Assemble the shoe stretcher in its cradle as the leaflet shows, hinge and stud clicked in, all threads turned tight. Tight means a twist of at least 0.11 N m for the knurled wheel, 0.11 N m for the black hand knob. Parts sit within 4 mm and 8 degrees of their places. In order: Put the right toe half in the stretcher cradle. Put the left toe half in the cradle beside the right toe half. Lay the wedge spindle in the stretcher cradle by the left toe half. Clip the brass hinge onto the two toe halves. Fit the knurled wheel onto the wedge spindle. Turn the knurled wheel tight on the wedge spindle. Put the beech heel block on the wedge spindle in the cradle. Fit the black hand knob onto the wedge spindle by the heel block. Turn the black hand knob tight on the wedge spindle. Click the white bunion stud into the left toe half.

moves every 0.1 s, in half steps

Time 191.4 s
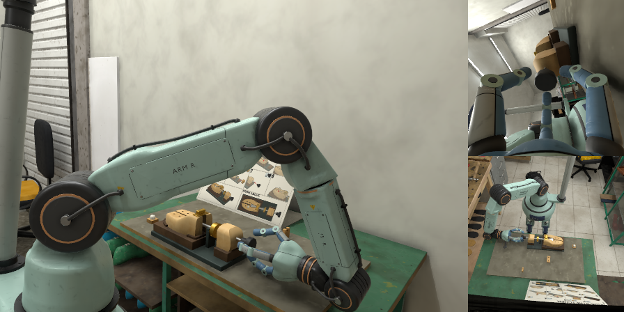C511 R516595447424500565452567443053t500465646i531516647m472518647e522519405

hold
hold
R515498487t500491500i507505500m492504500
R527490478496500494500
R526464479484500479500t500493500m493504500
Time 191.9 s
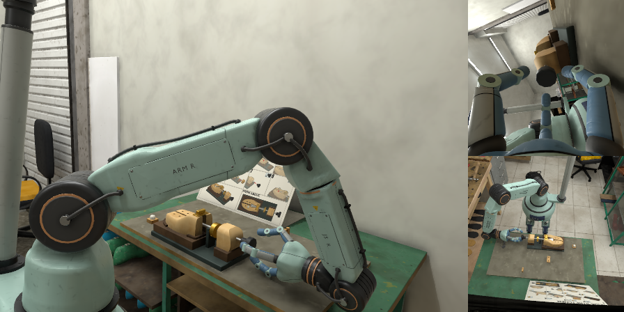C511 R519594444424502565453567442063t500459646i534520647m466520647e522519403

R516438486470500465500
R509424491462498456500
R507424495461500453500
R506434496469500460500
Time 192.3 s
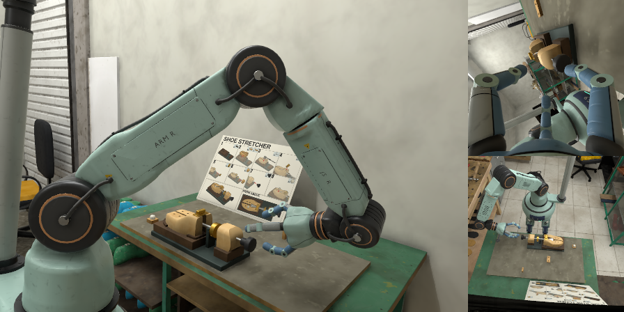C511 R521580442431542559473561425069t500457646i537521647m463521646e505492402

R506452496477498470500
R505474498486498484500
hold
R500500500500500500500
